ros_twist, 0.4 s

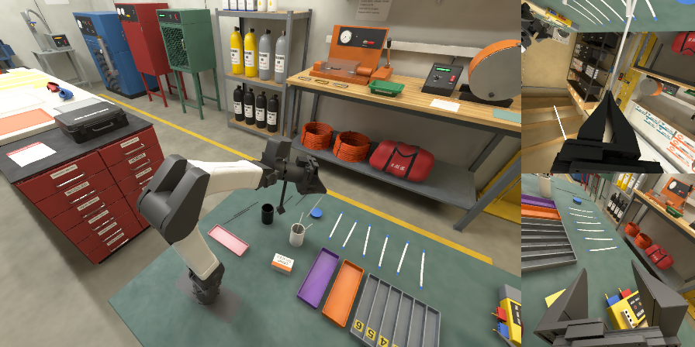R 311 -364 114, 66 69 -30, 71 -43 56, 75. L 423 109 190, 48 -85 -23, 84 52 -15, 2. Camera -86 42 656, 67 38 -64, 49 -87 0

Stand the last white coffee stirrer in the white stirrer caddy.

right_twist: {linear: {x: 0.000, y: 0.000, z: 0.000}, angular: {x: 0.00, y: 0.00, z: 0.00}}
right_gripper: {position: 0.075}
left_twist: {linear: {x: -0.132, y: 0.009, z: 0.038}, angular: {x: -0.31, y: -0.42, z: -0.36}}
left_gripper: {position: 0.000}
